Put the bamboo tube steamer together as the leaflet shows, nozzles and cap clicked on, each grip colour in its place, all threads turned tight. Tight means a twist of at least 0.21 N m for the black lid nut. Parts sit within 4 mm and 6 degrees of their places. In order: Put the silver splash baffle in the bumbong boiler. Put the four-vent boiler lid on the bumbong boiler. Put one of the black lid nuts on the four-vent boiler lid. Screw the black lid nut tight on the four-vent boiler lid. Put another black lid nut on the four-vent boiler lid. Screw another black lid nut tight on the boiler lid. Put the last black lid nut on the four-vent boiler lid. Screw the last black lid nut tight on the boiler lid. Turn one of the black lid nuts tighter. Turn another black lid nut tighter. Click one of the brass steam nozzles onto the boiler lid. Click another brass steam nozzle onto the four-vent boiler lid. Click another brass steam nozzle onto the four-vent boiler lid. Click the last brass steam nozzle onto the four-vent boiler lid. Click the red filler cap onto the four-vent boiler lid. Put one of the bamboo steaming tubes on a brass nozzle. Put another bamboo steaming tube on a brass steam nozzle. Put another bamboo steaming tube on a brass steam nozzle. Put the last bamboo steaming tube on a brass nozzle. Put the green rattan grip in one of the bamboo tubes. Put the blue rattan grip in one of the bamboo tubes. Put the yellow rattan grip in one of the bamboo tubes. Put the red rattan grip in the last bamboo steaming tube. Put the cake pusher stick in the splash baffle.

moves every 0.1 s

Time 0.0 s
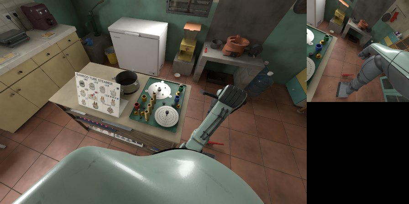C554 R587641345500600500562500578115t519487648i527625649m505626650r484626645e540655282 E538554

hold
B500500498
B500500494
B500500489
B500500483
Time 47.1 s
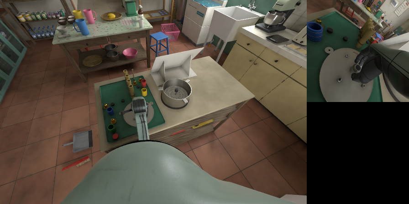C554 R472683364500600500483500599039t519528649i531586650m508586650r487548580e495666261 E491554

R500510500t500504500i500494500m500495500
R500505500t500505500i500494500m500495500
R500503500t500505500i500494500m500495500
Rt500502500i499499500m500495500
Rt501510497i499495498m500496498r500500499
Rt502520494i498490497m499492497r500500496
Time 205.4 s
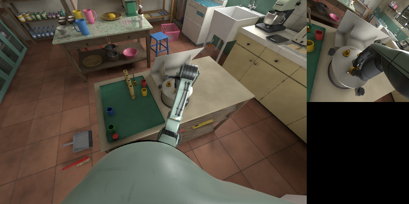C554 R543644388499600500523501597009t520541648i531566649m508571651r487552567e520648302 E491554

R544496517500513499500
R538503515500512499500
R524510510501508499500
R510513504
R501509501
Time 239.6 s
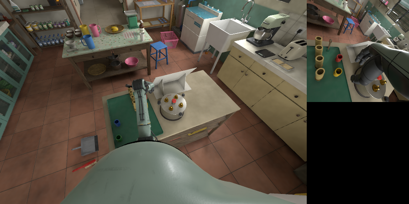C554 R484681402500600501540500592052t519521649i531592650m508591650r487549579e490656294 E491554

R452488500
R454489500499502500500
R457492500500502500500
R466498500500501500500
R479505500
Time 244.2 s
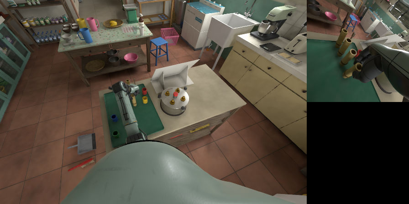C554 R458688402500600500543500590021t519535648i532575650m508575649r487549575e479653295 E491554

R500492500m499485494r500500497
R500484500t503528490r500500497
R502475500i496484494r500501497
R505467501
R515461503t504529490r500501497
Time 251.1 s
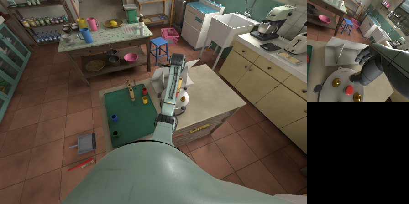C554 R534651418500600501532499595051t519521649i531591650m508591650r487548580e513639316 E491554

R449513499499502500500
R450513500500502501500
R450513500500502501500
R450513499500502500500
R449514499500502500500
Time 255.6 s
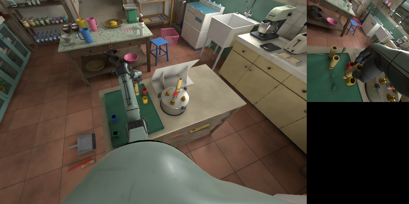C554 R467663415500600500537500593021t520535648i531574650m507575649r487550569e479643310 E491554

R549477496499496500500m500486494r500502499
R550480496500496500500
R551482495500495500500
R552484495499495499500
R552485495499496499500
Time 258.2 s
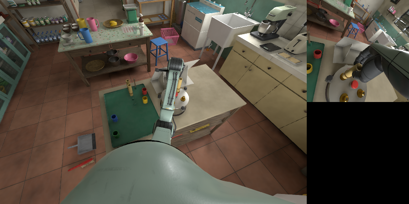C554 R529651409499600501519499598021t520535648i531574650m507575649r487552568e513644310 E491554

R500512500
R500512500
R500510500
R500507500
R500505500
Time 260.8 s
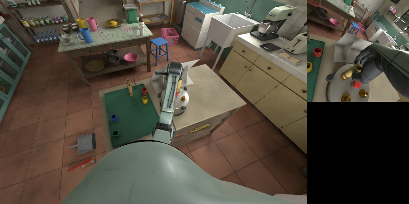C554 R529657409499600501519499598034t520530648i531582650m508583650r487549579e512646308 E491554

R492491502t500492500i500508500m500507500
R481491505500501500500t500492500i500508500m500508500
R467498508500503500500
R458505511500504500500
R454510512500504500500
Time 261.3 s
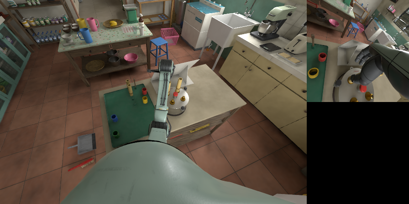C554 R516655413499600501523499597051t519522648i531591650m508591650r487549580e505645310 E491554

R454511512500504500500
R454511512500504500500
R453511512500504500500
R453512512500504500500
R453511511500504500500
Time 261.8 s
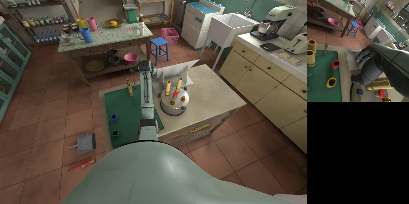C554 R490662420499600500531500595051t519521648i531591650m508592650r487549580e492643313 E491554

R453510512500504500500
R454511512500504500500
R454511512501504500500
R454511511501504500500
R453511512501504500500
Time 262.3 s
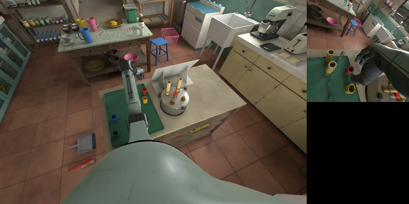C554 R464668426500600500538500592051t519521648i531591650m508592650r487549580e478636317 E491554

R456513511500504500500
R460515510500504500500
R472516507
R486516503501501500500
R497513501
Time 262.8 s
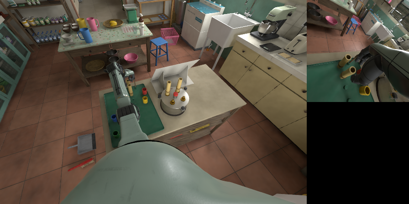C554 R447676431501600499544500590051t519521648i531591650m508592650r487549580e468627322 E491554

hold
hold
hold
hold
hold
R501506500t500505500i500496500m500496500
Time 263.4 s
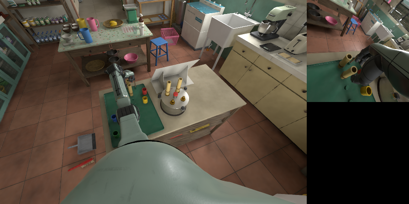C554 R446678431500600500544500590051t519521648i531591650m508592650r487549580e468628322 E491554

R501513500t500506500i500495500m500495500
R501518500i500495500m500495500
R500519500t500504500i500494500m500495500
R500515500t500503500i500494500m500495500
R500509500t500503500i500494500m500495500
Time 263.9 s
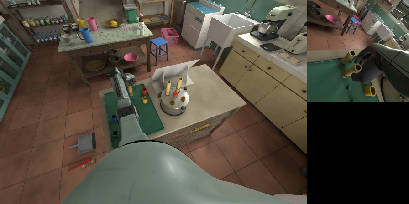C554 R447686431500600500544500590036t520528648i531583650m508584650r487549580e468628322 E491554

R500505500t500503500i500494500m500495500
Rt500503500i500494500m500495500
Rt500504500i500494500m500495500
Rt500504500i500494500m500494500
Rt500499500i499499500m500494500
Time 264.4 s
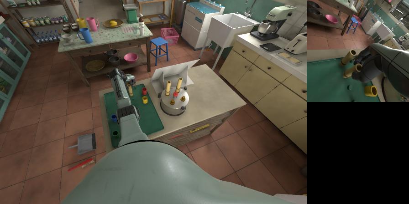C554 R447688431500600500544500590025t520531649i531574651m508577650r487549580e468628322 E491554

Rt501510498i499495498m500495498r500500499
R501501499t502523493i498490496m500492495r500500496
Rt502525492i498490496m500492495
R500500500t502521494i498490497m500492496r500500496
R500498500t502521494i498488496m500490496r500500497
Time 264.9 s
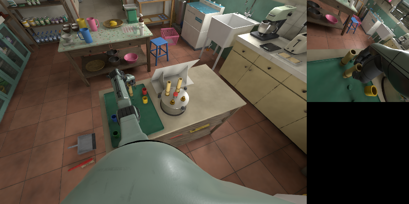C554 R447688431500600500544500590022t520534648i531574650m508576649r487549576e469628321 E491554

R500492500r500500497
R500484500r500500497
R501473499r500501497
R504465498
R512459494t502523494i498487496m499489496r500501497
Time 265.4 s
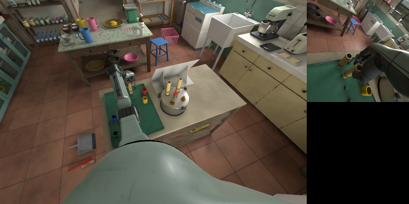C554 R448677431500600500544499590022t520534648i531574650m508576649r487550571e469629321 E491554

R521457490t503526492i497486495m499487495r500501497
R530460485499499500500t503528491i497484495m499486495
R537466481t503529490m500486494r500501498
R542474479r500501499
R544480478
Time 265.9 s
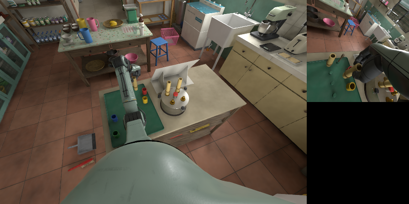C554 R464657422500600501543499590021t519534648i531573650m508575650r487551567e477636317 E491554

R546485477499499500500
R548488476
R549490476
R548492476
R548494477
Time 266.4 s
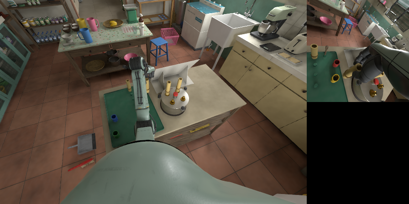C554 R490650409500600501542499591021t519534648i531573650m508575650r487551567e490645311 E491554

R549494477499499499500
R550494478
R550494479t505529490m499486494
R550494481499500500500
R551494483499499500500
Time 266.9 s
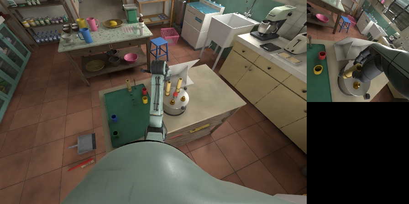C554 R517647397500600500541500591021t520534648i531573650m508575650r487551567e503649305 E491554

R552494486
R552494490
R552493496
R552494501
R550496505500499499500
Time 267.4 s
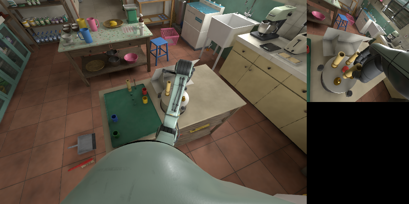C554 R546644393500600500540500592021t520534648i531573650m508575650r487551567e518646305 E491554

R546499506
R530506504
R515511502
R504508501
hold
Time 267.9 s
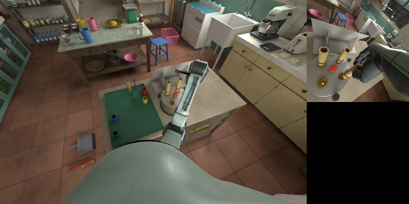C554 R561646395500600500539500592021t520534648i531573650m508575650r487551567e525644305 E491554

R499500500
hold
hold
hold
hold
R500502501500500501500
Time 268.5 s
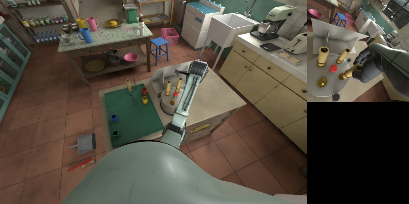C554 R561646395501600500539500592021t520534648i531573650m508575650r487551567e525644305 E491554

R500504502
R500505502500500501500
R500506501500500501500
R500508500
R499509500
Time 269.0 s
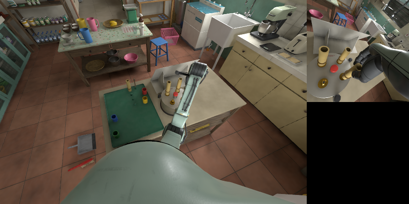C554 R561649396499600500539500592021t521534648i532573650m508574649r487551567e525645305 E491554

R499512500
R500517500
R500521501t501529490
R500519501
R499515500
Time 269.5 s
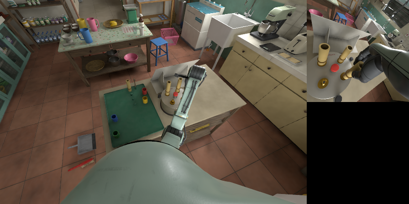C554 R561654396499600501539500592021t521534648i532573650m508574649r487551567e524647303 E491554

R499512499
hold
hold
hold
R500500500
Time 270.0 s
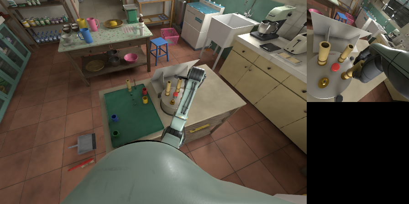C554 R561656396499600501539500592020t520534648i532573650m508574649r487551567e524647302 E491554

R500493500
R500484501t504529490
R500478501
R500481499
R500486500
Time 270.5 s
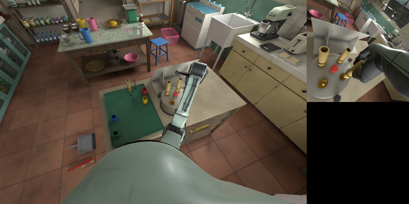C554 R561648395499600500539500592021t520534648i532574650m508574649r487551567e525644305 E491554

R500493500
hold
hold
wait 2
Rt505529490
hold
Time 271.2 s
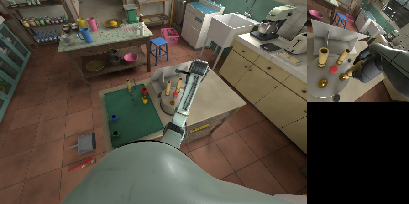C554 R561646395499600500539501592021t520534648i532574650m508574649r487551567e526644306 E491554

hold
R499506499501500502500
R499512499502500503500
R500512499
R500508499501500501500
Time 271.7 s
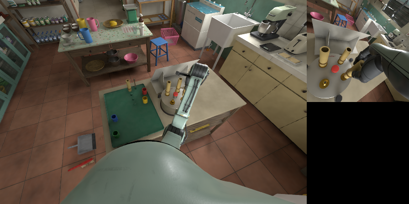C554 R560650395496600501539500592021t521534648i532574650m508574649r487551567e525646303 E491554

R500507499501500501500
R500509499
R500511499
R500512500
R500512500
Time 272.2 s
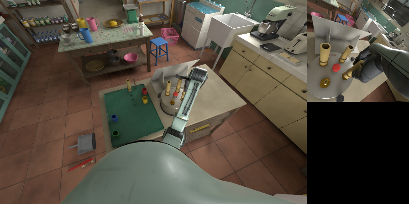C554 R560655395495600502539500592021t521534648i532574650m508574649r487551567e524648301 E491554

R500511500
R500513500
R500514500
Rt501529490
hold
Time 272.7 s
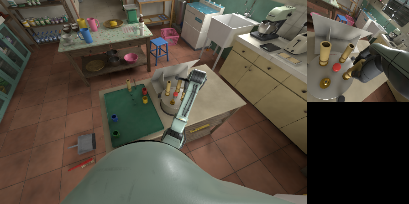C554 R560658395495600503539499592020t523534648i532573650m508573649r487551567e524649300 E491554

hold
R500501499
R500494500
R501486501
R500479500
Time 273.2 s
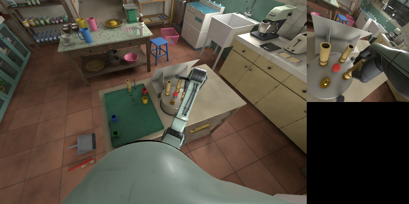C554 R560655395495600502539500592021t522534648i532574650m508574649r487551567e524647301 E491554

R500480499
R500485500
hold
R500498501
hold
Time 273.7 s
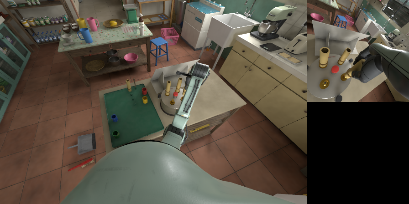C554 R560649395495600502539500592021t522534648i532574650m508574649r487551567e526645303 E491554

hold
hold
hold
hold
R500506499
